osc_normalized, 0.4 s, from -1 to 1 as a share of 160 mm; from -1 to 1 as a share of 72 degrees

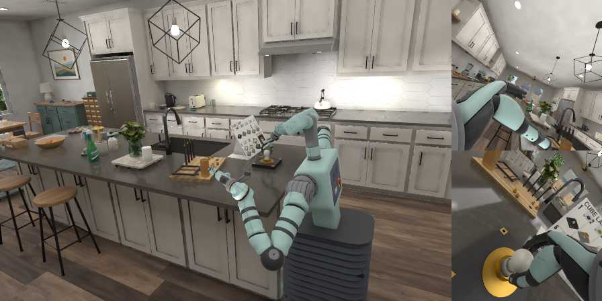R 496 -526 99, -1 0 -100, 100 2 -1, 50, tips 13 9 105, 20 71 105, 5 71 105. L 441 247 261, 53 -84 -6, -78 -47 -42, 81, tips 13 10 103, 18 -89 104, 3 -89 105. Base. Camera -222 1365 786, 46 -83 -31, -88 -47 -6

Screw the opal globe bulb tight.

[-0.006, -0.012, -0.005, -0.003, -0.003, 0.603, -0.18, -0.006, 0.011, 0.000, 0.000, -0.020, 0.000, 0.000, -0.018, 0.000, 0.001, -0.006, 0.001, 0.000, 0.000, 0.000, -1.00, 0.000, 0.000, 0.000, 0.000, 0.000, 0.000, 0.000, 0.000, 0.000, 0.000, 0.000, 0.000]
